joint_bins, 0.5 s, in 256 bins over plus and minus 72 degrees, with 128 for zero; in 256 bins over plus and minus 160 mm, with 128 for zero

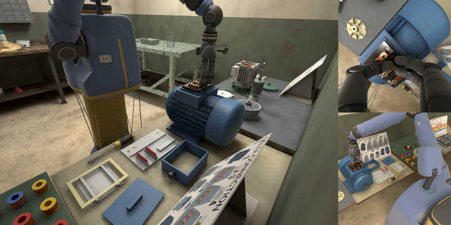R joints 148 -11 -141 97 -19 49 -115, 699 186 266, 0 0 -100, 76 -66 0, 1, tips 0 -13 160, 15 9 160, -15 12 161. Torso joints 506. Camera 1155 -418 534, -65 57 -51, 65 76 2

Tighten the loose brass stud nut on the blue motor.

123 133 137 127 111 126 137 0 128 133 126 128 127 126 128 127 126 128
